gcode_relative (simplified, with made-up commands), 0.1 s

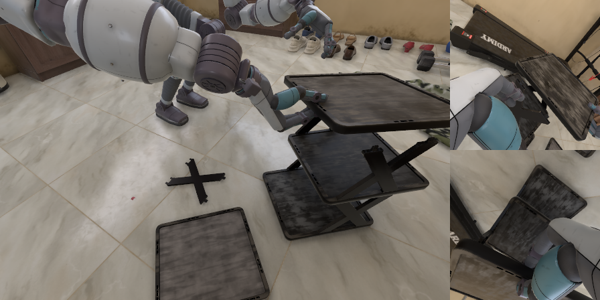R 808 -344 464, 73 68 3, 2 3 -100, 0, tips 20 44 152, 28 61 153, 6 64 153. L 672 7 481, -5 -92 -40, -97 -5 24, 119, tips 21 13 152, 30 -130 154, 6 -130 154. Camera 863 -818 738, -41 60 -69, 85 53 -4

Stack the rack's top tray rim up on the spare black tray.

T1 G91 G1 X0.2 Y0.0 Z0.6
T2 G91 G1 X0.0 Y-0.1 Z0.0
